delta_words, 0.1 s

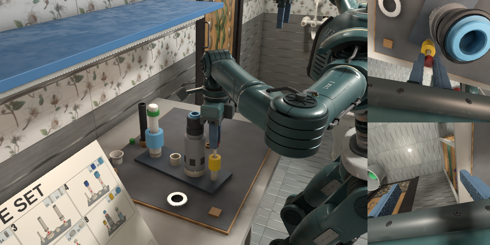R 372 236 1282, 0 100 0, -45 0 -89, 110. L 76 435 741, 1 100 0, 34 0 94, 17. Base. Camera 1427, -1 46 89, 100 1 0

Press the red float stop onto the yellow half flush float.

L left 1 down 13 close 17 B500500500
